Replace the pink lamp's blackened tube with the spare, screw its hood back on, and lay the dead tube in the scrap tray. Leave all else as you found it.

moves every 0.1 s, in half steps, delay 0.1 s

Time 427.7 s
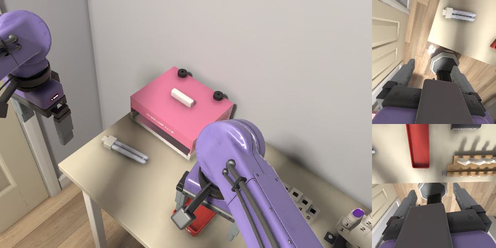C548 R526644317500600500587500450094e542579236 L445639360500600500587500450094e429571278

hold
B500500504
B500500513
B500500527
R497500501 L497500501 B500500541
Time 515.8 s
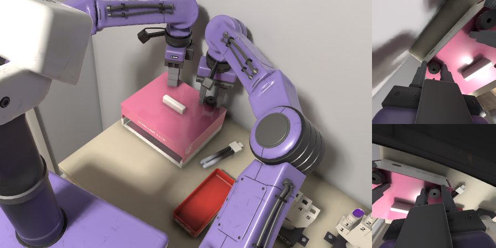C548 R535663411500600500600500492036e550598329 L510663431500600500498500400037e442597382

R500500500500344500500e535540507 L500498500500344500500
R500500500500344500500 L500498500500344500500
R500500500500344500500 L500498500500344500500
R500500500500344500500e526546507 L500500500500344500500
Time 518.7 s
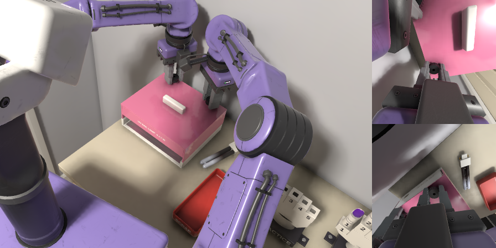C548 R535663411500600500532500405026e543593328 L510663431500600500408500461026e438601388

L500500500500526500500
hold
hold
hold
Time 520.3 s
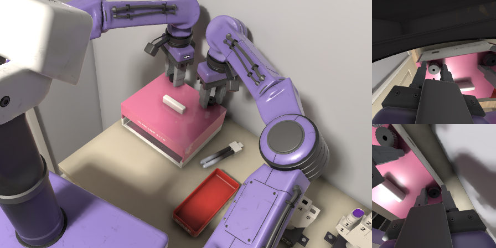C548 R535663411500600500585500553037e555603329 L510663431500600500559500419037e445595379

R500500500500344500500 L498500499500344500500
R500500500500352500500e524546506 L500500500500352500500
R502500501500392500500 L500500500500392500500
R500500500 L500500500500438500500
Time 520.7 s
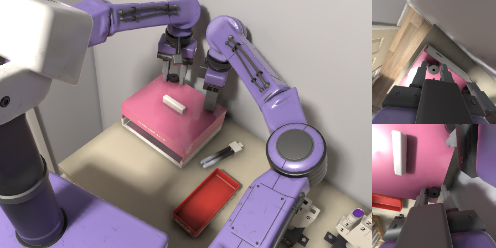C548 R535663411500600500517500599037e559609330 L510663431500600500599500489037e449595375

R500500500500476500500
hold
hold
hold
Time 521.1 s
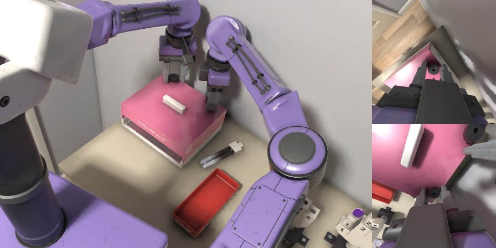C548 R535663411500600499499501600037e560612331 L510663431500600500600500507037e451595374

R500500500500548500480 L500500500500548500480
R500500500500596500500 L500500500500594500500
R500500500500634500500e483464493 L500500500500634500500
R500500500501650498500 L498500499500650500500
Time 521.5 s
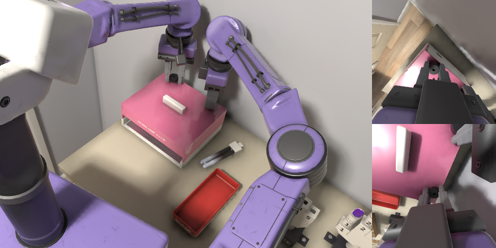C548 R536663411500600500528500596025e559610331 L510663431499600500598501479025e450595374

R500500500501654498500 L498500499500654500500
R500500500500656500500e471460494 L498500499498656499500
R500500500500656500500 L498500499498656499500
R500500500500656500500e470466498 L498500499500658500500
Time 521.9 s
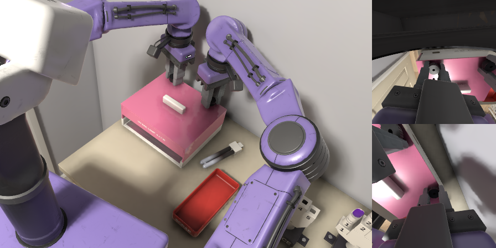C548 R535663411499600500590500544025e556604329 L510663431500600500550500413025e446595378

R500500500500656500500 L498500499500658500500
R500500500498656499500 L498500499500658500500e472518535
R500500500498658499500 L498500499500656500500
R500500500498658499500e457470500 L498500499500656500500
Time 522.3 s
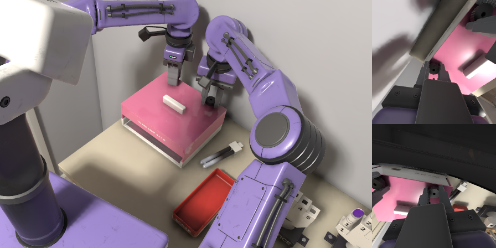C548 R535663411500600500592500461025e550598329 L510663431500600500467500406025e442597383

R500500500500656500500 L498500499500656500500
R502500501501648498500 L498500499500648500500
R502498501501608498500 L497498501500608500500
R502498501501562498500 L497498501500562500500
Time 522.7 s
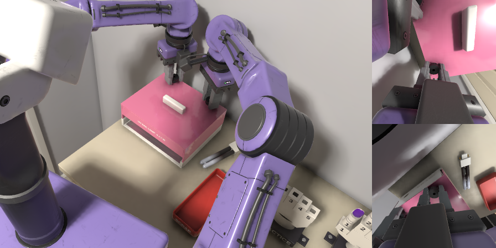C548 R535663411499600500532500405025e543593329 L510663431500600500408500461025e438600388

hold
hold
L497498501500502500500
R502498501498500499500
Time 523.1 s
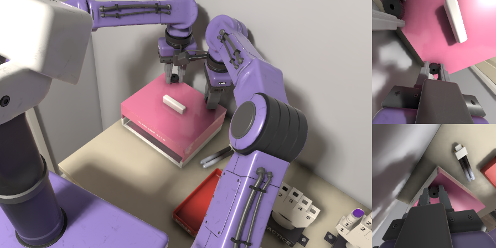C548 R535663411500600500514500401025e540591328 L510663431500600500402500479025e437602389

hold
hold
hold
hold
R501498498501452498512e519508499 L498498499500452500512
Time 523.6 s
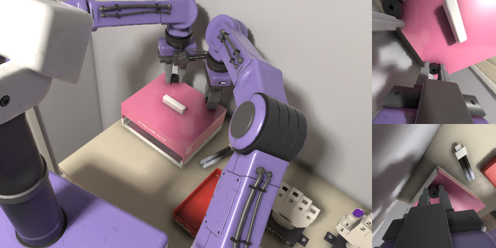C548 R535663411500600500514500401025e540592329 L510663431500600500402500479025e437602389

R501498498501404498500 L498498499500404500500
R500500500500364500500 L500498500500364500500
R500500500500348500500e546532502 L501500498500348500500
R500500500500344500500 L502500501500344500500
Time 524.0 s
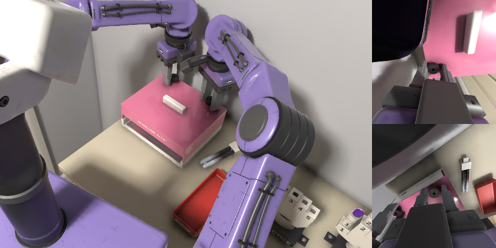C548 R535663411500600500559500419037e544593328 L510663431500600500423500436037e439600387

R500500500500344500500 L500500500500344500500
R500500500500344500500e541536504 L500500500500344500500e522486475
R500500500500344500500 L500498500500344500500
R500500500500344500500 L500500500500344500500
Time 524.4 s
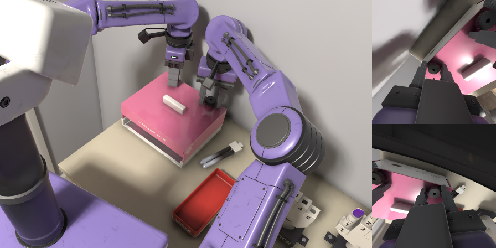C548 R535663411500600500600500492037e551599329 L510663431500600500498500400037e442597382

R500500500500344500500e534540504 L500500500500344500500
R500500500500344500500 L499498502500344500500
R501500498500344500500 L500498500500344500500
R500500500501344498500e526544507 L500498500500344500500
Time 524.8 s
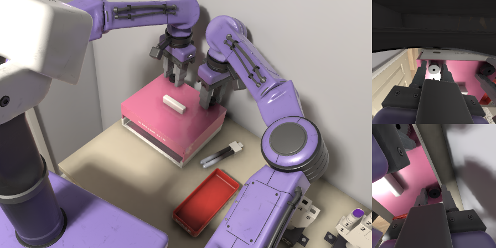C548 R535663411500600500572501570037e556605330 L510663431500600500575500433037e446595378

R500500500500352500500 L500500500500350500500
R500500500500392500500 L500500500501390498500
R500500500500438500500 L500500500
hold
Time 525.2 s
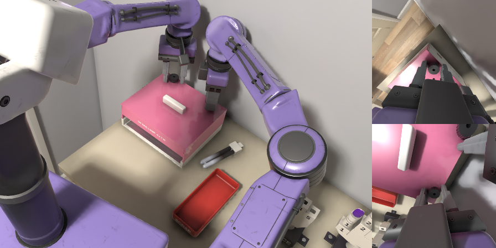C548 R536663411500600499506501600037e560611331 L510663431500600500600500502037e450594374

hold
hold
hold
R500500500500548500480 L500500500500548500480
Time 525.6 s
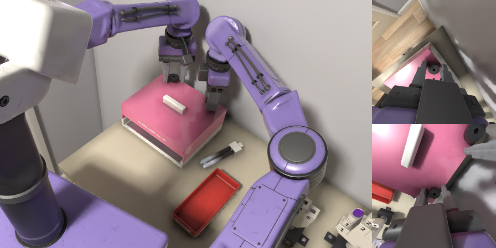C548 R535663411500600500499500600037e560612331 L510663431500600500600500507037e450594373

R500498500500596500500e489476494 L500500500500594500500
R500498500500634500500 L498500499499634502500
R500498500500650500500 L498500499499650502500
R500498500500654500500e474460493 L498500499499654502500
